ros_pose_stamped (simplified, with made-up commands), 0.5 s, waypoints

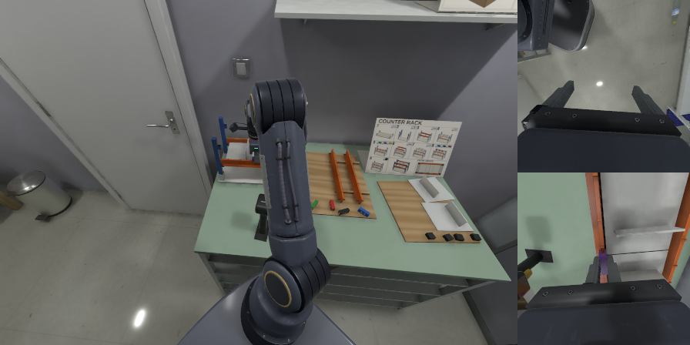R 456 -478 155, 0 0 -100, 66 -75 0, 12. L 90 441 252, 0 0 -100, -34 94 0, 110. Base. Head -45 48. Camera 27 -56 743, 47 -47 -75, -71 -71 0
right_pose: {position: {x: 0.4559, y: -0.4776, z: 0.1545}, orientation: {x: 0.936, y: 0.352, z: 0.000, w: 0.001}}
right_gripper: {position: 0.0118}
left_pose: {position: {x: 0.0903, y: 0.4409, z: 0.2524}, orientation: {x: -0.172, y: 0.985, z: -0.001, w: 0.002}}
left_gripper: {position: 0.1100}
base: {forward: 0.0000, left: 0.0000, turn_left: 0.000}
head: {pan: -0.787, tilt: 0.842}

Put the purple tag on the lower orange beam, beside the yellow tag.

right_pose: {position: {x: 0.4554, y: -0.4773, z: 0.1482}, orientation: {x: 0.936, y: 0.352, z: 0.000, w: 0.001}}
right_gripper: {position: 0.0000}
left_pose: {position: {x: 0.0903, y: 0.4408, z: 0.2525}, orientation: {x: -0.167, y: 0.986, z: -0.002, w: -0.002}}
head: {pan: -0.784, tilt: 0.842}
